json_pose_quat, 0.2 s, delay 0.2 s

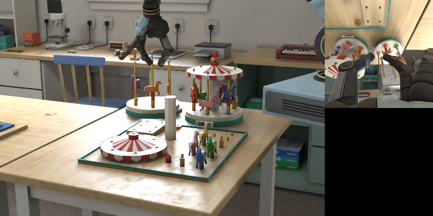R 723 128 251, 17 -23 -96, 93 36 8, 22, tips 0 -24 176, 30 122 159, 0 22 178, -30 125 157. Base. Camera -646 1410 575, 70 -67 -26, -70 -72 -1
{"arm": {"position": [0.723, 0.128, 0.251], "rotation": [0.136, 0.563, 0.814, -0.045], "gripper": 0.022, "thumb": [0.000, -0.024, 0.176], "index": [0.030, 0.122, 0.159], "middle": [0.000, 0.022, 0.178], "ring": [-0.030, 0.125, 0.157]}, "base": [0.000, 0.000, 0.000]}

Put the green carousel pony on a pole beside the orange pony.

{"arm": {"position": [0.610, 0.171, 0.235], "rotation": [0.123, 0.557, 0.820, -0.042], "gripper": 0.023, "thumb": [0.000, -0.023, 0.176], "index": [0.030, 0.125, 0.156], "ring": [-0.030, 0.124, 0.157]}}
